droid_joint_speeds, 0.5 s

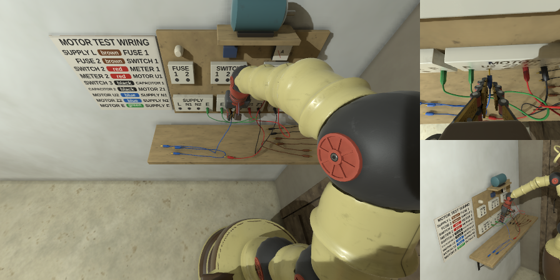R joints -7 -6 28 99 -5 39 13, 604 62 173, 36 -1 -93, -4 -100 -1, 11. Torso joints 120. Base. Camera 49 189 742, 59 -3 -81, -4 -100 0

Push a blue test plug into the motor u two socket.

[0.00, 0.03, -0.02, -0.04, 0.01, 0.04, -0.01, 1.00, 0.000, 0.000, 0.000, 0.000]
